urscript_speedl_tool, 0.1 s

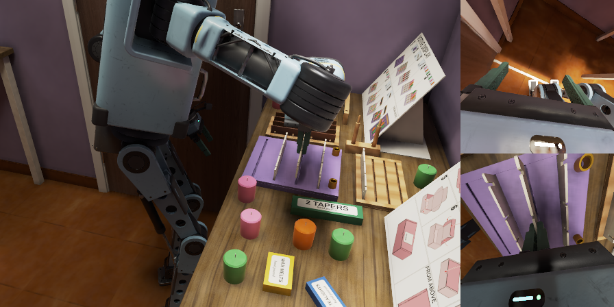R 218 577 907, 1 100 -1, 96 -1 -28, 3. L -58 810 1278, 54 84 -8, -3 -7 -100, 110. Base. Camera 1447, 2 55 83, 100 -3 0

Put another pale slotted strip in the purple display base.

speedl(in_tool([0.000, 0.006, 0.022, 0.04, 0.02, 0.00]), a=5) # right
rq_move(254) # right
speedl(in_tool([0.000, 0.000, 0.000, 0.00, 0.00, 0.00]), a=5) # left
rq_move(0) # left
set_base([0.000, 0.000, 0.00])
